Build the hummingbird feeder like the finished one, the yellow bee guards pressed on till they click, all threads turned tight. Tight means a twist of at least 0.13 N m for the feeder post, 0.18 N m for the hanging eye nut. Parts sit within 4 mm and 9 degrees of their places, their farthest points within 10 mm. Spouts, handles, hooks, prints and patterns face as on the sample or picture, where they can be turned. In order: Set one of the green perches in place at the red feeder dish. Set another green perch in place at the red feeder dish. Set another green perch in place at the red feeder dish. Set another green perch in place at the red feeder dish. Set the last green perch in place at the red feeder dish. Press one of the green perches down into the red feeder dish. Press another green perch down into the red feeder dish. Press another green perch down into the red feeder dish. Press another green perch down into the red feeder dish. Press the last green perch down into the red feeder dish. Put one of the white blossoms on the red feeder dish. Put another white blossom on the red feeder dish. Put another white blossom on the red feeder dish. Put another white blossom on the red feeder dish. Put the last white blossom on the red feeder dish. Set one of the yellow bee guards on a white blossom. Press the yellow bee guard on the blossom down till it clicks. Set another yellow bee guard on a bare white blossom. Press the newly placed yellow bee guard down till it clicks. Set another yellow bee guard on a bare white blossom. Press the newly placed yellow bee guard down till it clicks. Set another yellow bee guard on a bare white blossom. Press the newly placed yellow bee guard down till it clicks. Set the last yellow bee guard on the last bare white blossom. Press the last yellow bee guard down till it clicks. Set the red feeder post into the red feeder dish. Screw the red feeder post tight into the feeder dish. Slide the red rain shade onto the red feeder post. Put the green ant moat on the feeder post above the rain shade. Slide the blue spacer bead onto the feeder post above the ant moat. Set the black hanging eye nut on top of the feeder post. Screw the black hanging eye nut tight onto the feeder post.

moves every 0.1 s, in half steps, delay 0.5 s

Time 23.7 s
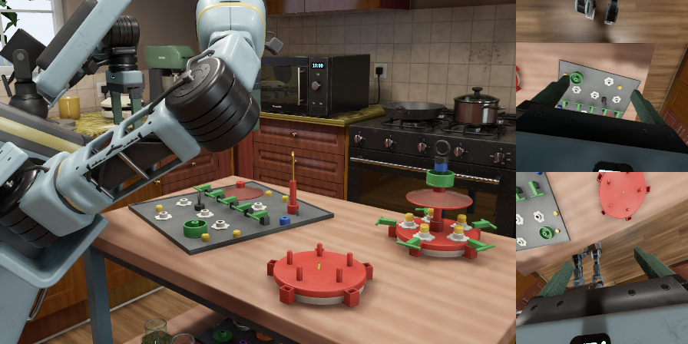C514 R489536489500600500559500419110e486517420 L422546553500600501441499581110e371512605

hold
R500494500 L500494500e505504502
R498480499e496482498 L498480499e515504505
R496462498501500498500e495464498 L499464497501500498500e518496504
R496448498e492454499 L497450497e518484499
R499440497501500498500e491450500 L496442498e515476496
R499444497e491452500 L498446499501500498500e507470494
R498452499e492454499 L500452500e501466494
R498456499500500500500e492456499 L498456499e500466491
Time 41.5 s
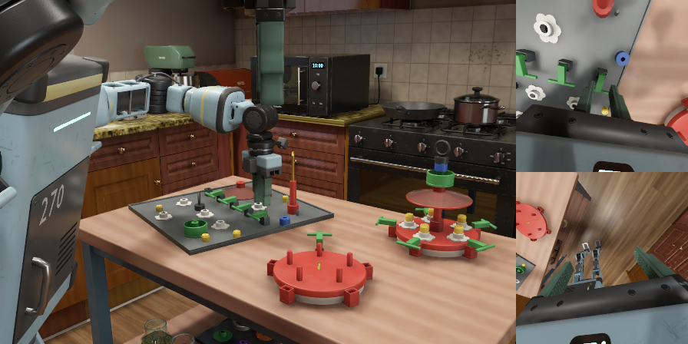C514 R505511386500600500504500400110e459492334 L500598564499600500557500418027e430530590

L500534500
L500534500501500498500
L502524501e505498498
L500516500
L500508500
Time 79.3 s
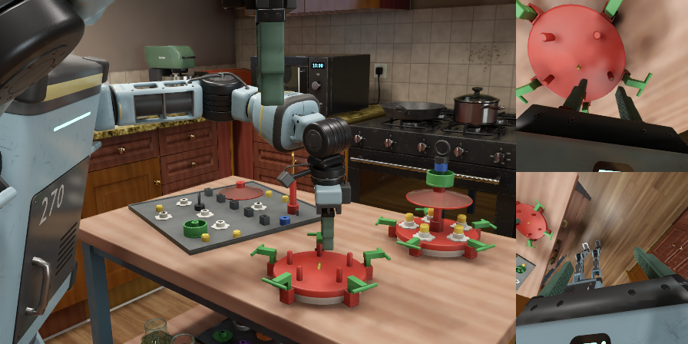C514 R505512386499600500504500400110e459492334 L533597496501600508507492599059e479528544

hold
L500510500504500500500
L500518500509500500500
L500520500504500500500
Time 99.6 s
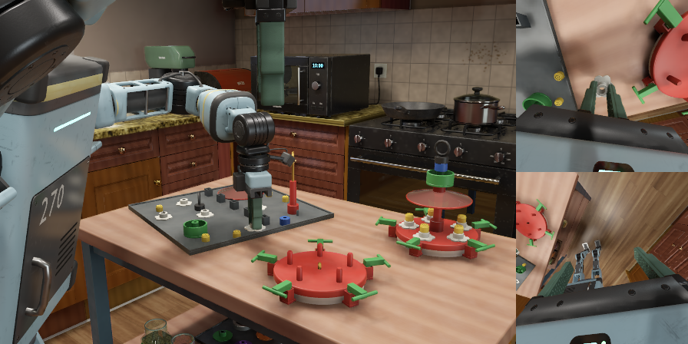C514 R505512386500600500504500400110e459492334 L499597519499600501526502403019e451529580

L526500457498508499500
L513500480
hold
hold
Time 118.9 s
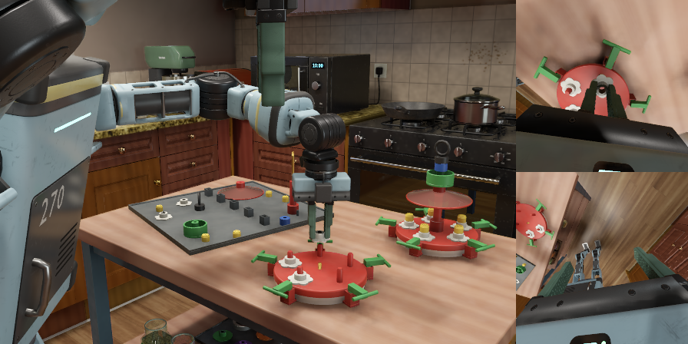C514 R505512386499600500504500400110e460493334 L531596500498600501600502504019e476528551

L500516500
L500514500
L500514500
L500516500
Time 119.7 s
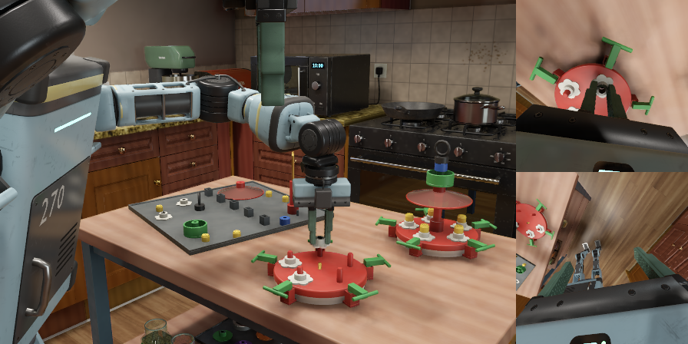C514 R505512386499600500504500400110e460493334 L531599500498600501600502502019e476530550

L500510500
L500506500
hold
hold
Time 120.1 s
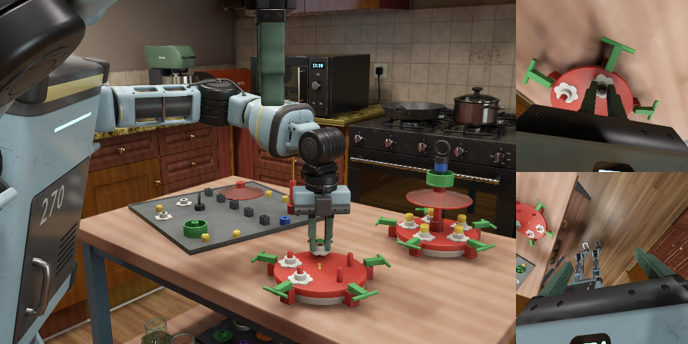C514 R505512386499600500504500400110e460493334 L531603500499600501600501502019e477532550

L500502500500500500511
hold
hold
hold
L500492500
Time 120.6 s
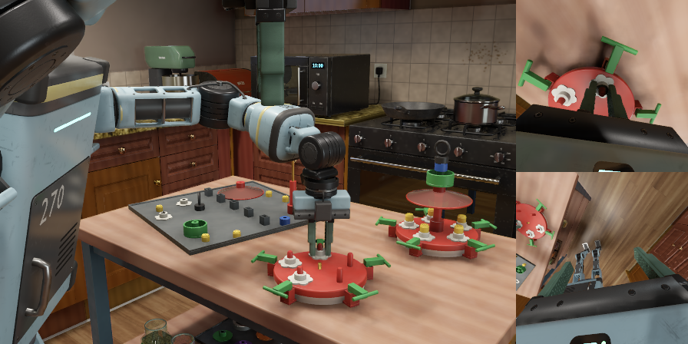C514 R505512386500600500504500400110e460492334 L531605500499600501600501502020e477533550

L499480502
L490464509
L473456521500498500500e481470533
L455462537500496500500e468470553
L435480554500496500500e451482570
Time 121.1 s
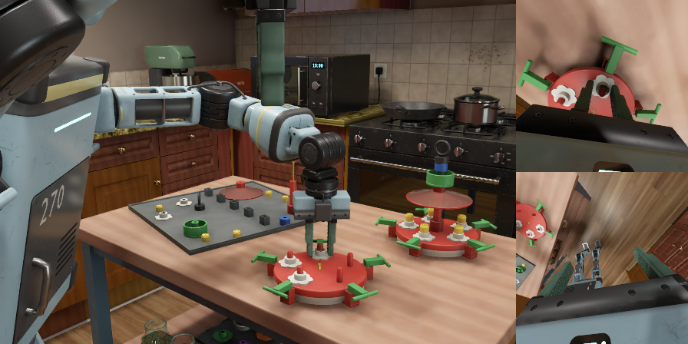C514 R505512386499600500504500400110e460493334 L531605500499600501600501502031e477533550

L421498566500496500500
L419502569500496500500
L417508568499496502500
L416506568499496502500
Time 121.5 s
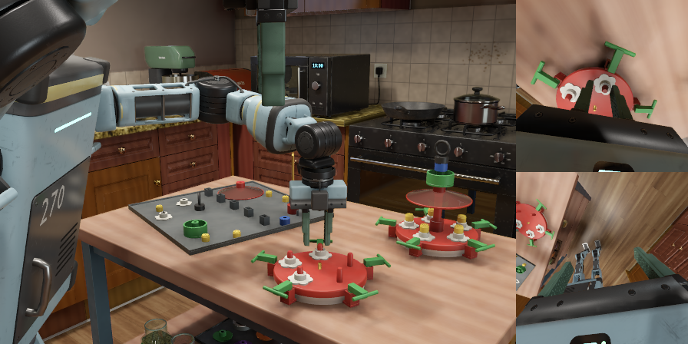C514 R505512386499600500504500400110e460492334 L528599502499600501600501503031e475529554

L416506568499496502505
L417508568499496502500
L417508570500496500500
L417508570500496500500
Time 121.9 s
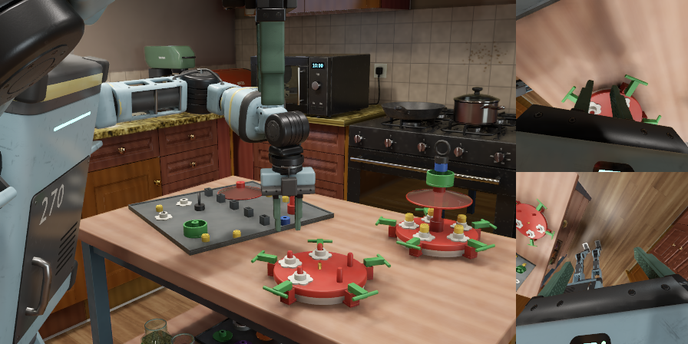C514 R505512386499600500504500400110e459492334 L512597515500600501600500506031e462527570

L417506568502496501500
L417506568501496503500
L417506568499496502500
L417508570500494500500
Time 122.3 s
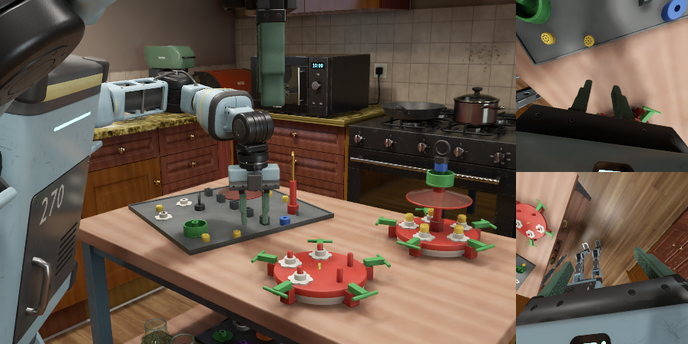C514 R505512386499600500504500400110e459492334 L494598529499600500600501509036e443529584

L417508570e371510504
L417508568500496500500e370516493
L417506568500496500500e371518480
L419504569500496500500
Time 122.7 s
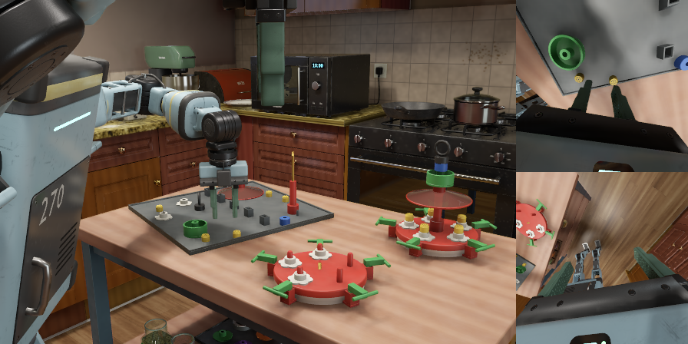C514 R505512386499600500504500400110e459492334 L476599544499600501599501512036e420531593

L417508568501496503500
L420508567501496503500
L434506556502496501500e417500461
L454504541e443502471
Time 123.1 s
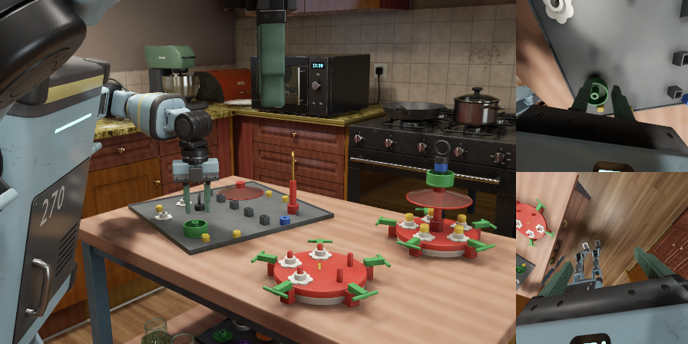C514 R505512386499600500504500400110e460493334 L458601559499600500599501515036e391534594

L474502524500498500500
L491500511
hold
hold
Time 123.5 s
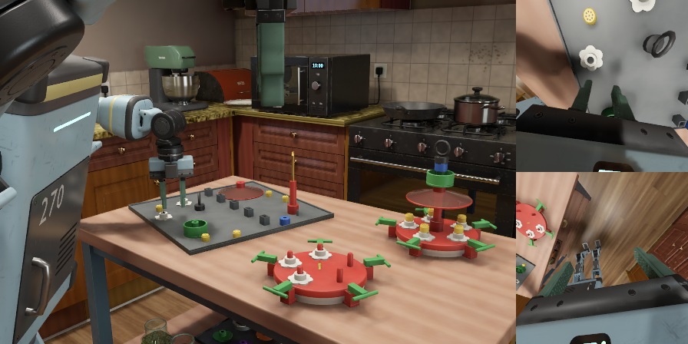C514 R505512386499600500504500400110e460492334 L440602573499600500598501518036e366534587

hold
L501520498
L501538498
L500538500
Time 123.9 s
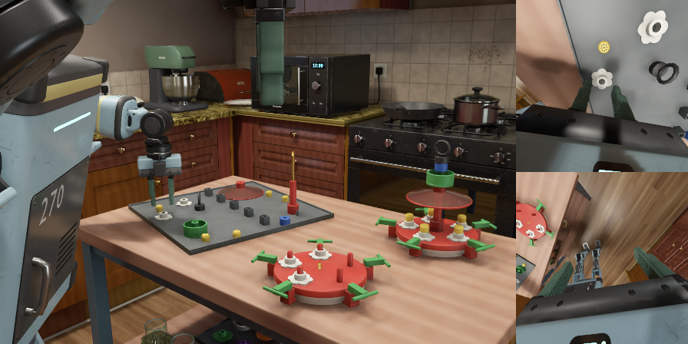C514 R505512386500600500504500400110e459492334 L433603579499600500598501520036e358535582

L500526500
L500514500e502508501
L500508500
L500504500
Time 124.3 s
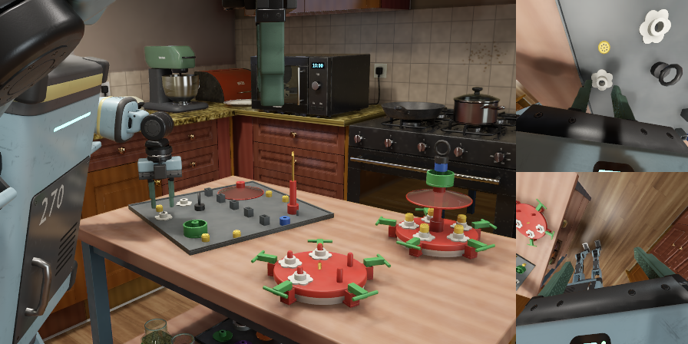C514 R505512386499600500504500400110e459492334 L433606579499600500598501520036e359535583

hold
hold
L500500500500500500481
hold
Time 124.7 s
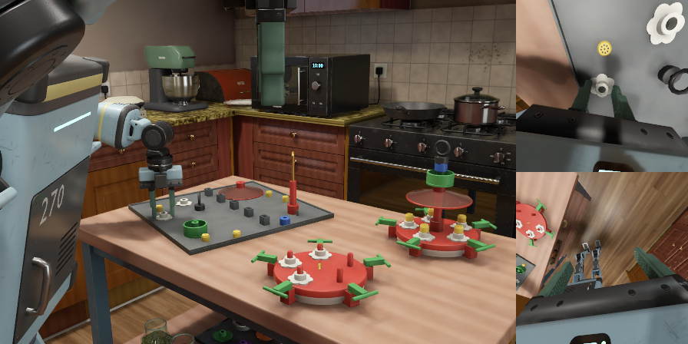C514 R505511386500600500504500400110e459492334 L433611579499600500598501520036e360535584

hold
hold
hold
hold
L501488498
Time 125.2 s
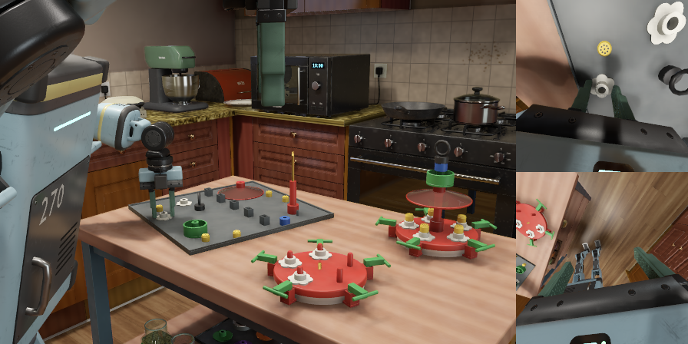C514 R505512386499600500504500400110e459492334 L433611579499600500598501520032e360535584

L506476492
L521464477
L537458460
L555462444500502500500e563504530
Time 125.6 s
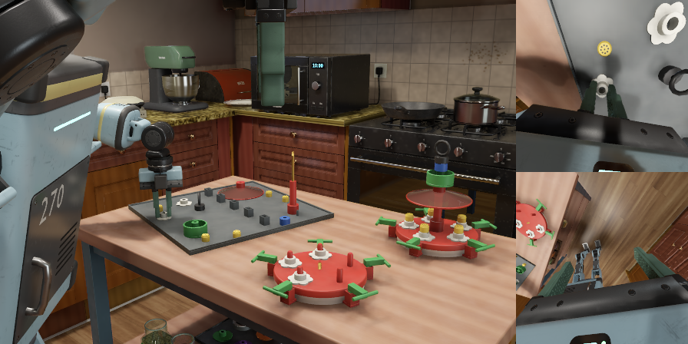C514 R505512386499600500504500400110e459492334 L433611579499600500598501520019e360535584

L568468430500504500500e589506537
L571474424e607500536
L571476422500502500500
L571482422
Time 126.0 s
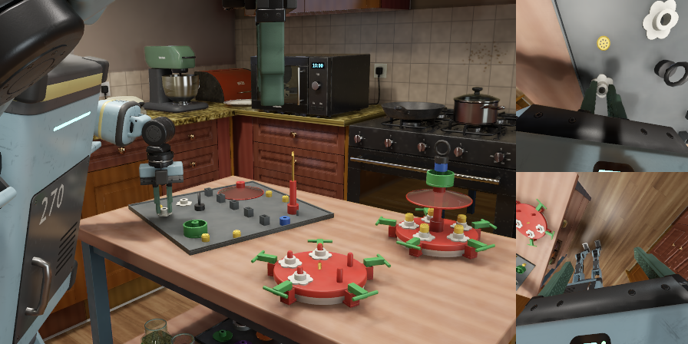C514 R505512386500600500504500400110e459492334 L435607577499600500598501520019e362535584

L572490420497504501500
L572496420
L573498423500502500500
L574498421500502500500
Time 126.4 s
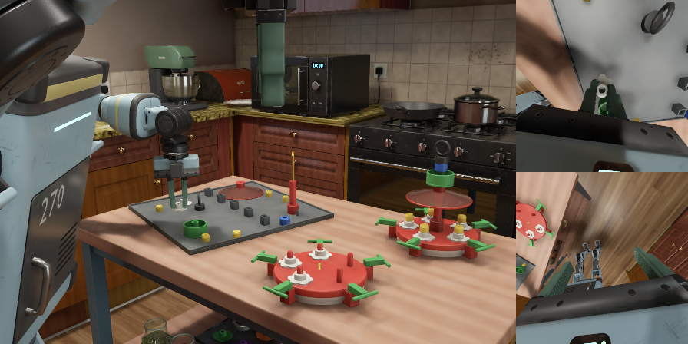C514 R505512386499600500504500400110e460493334 L449599563499600501598501518019e379535592

L574496421e625482470
L574496421498504499500e619480458
L574496421
L572496420
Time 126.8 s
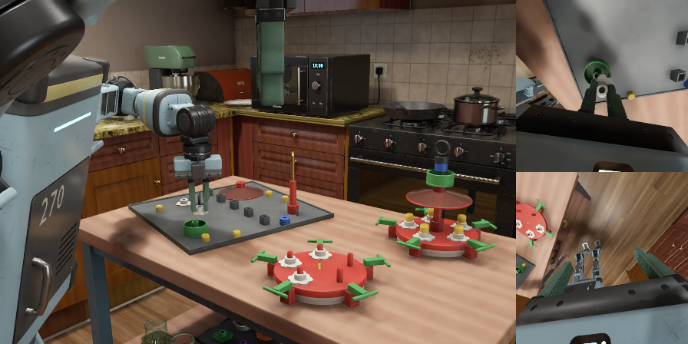C514 R505512386500600500504500400110e460492334 L465597546498600500599501516019e407532595

L572498420500502500500
L573498423501504498500
L573498423
L573496423498502499500e575494424
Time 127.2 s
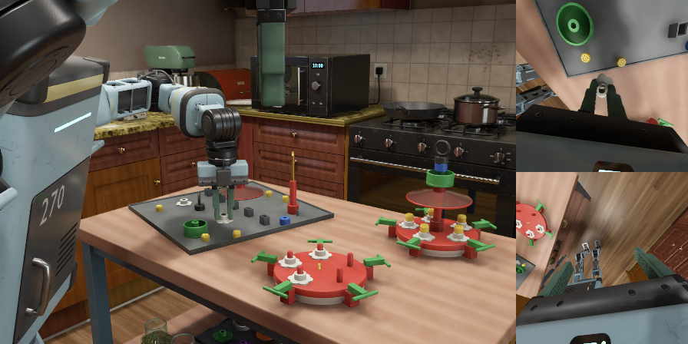C514 R505512386499600500504500400110e460493334 L481596529498600501599502514019e435528588

L574496421498504499500e569492419
L574498421
L574502421501502498500
L574504421501502498500
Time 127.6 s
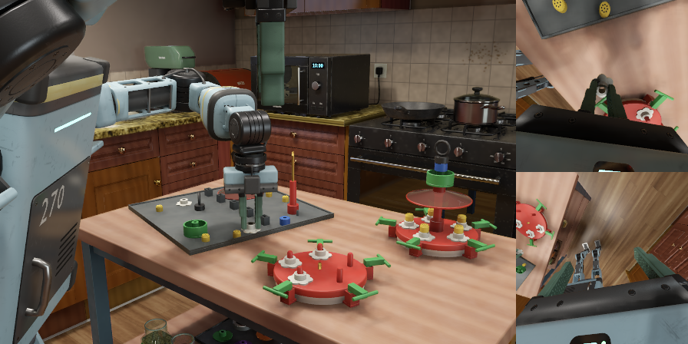C514 R505512386500600500504500400110e460492334 L497595512498600501599501512019e456527575

L575502424
L572502425499504497500
L566504431
L552502446e521504422
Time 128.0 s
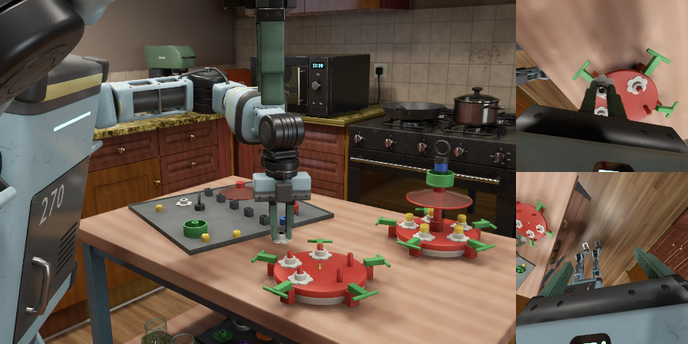C514 R505511386500600500504500400110e459492334 L513595496498600500599501510019e472526558

L534502467
L517500486
L505500498
hold
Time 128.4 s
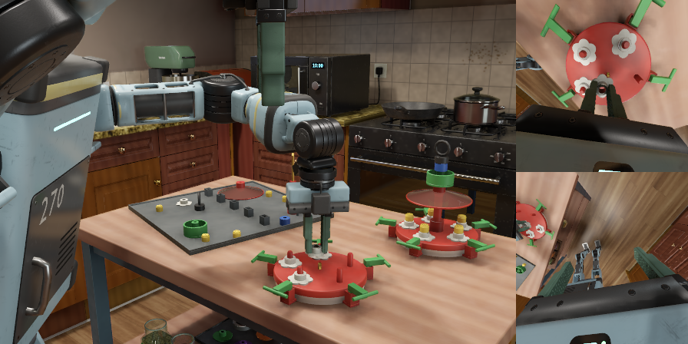C514 R505512386499600500504500400110e459492334 L529595479499600500600501509019e482529537

hold
L500506500
L500512500
L499514502
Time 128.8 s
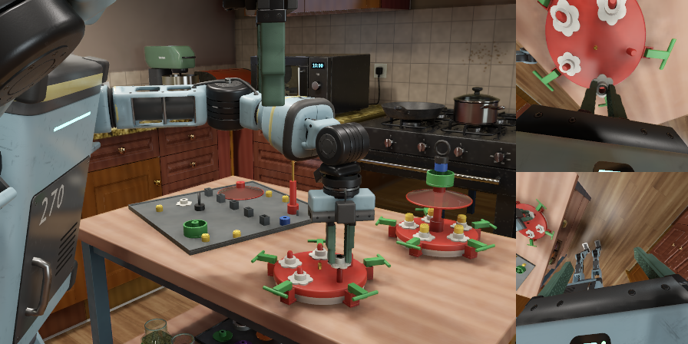C514 R505512386499600500504500400110e459492334 L537596470499600500600501508019e485530525

L499514502502502501500
L500516500
L500516500500500500500
L500520500
